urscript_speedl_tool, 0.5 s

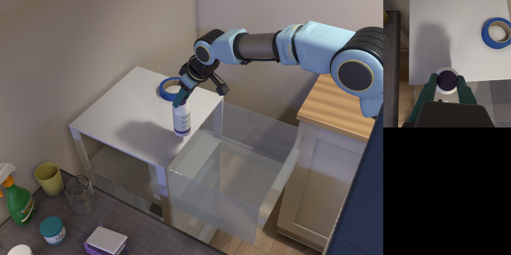R -54 739 871, -36 89 28, 62 1 78, 31. Camera 1796, -2 70 71, 100 3 0

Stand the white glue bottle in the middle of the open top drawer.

speedl(in_tool([-0.167, 0.128, -0.012, -0.09, 0.01, 0.16]), a=5)
rq_move(253)
